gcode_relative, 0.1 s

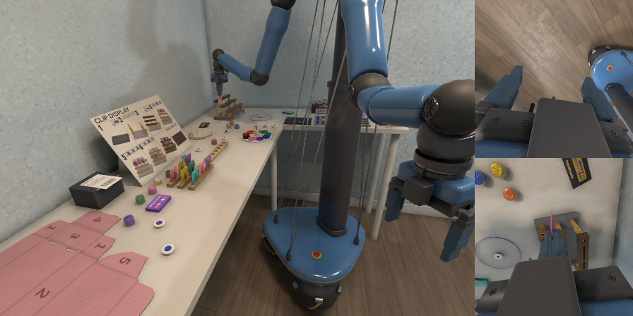R 295 -628 188, 5 -9 -99, 74 -67 10, 1. L 307 677 146, 0 0 -100, 0 -100 0, 94. Base. Camera 704 894 473, -28 -86 -43, -94 34 -7

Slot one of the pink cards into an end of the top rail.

T1 G91 G1 X-10.4 Y-20.5 Z2.5 A1.3 B0.9 C-0.2 S0.3
